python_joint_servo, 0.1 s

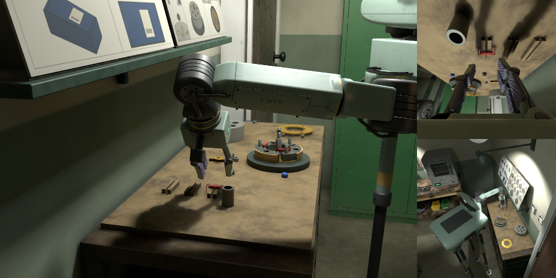R joints -58 103 86 77 45 103 -84, 715 75 931, -30 -47 -83, 84 -54 0, 45. Torso joints 583. Camera 995 932 1244, -28 -92 -27, -95 30 -1
arm.servo_j([-1.013, 1.791, 1.493, 1.338, 0.778, 1.796, -1.459])
arm.gripper.move(0.045)
torso.move(0.583)

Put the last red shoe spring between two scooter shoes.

arm.servo_j([-1.052, 1.896, 1.497, 1.507, 0.915, 1.683, -1.521])
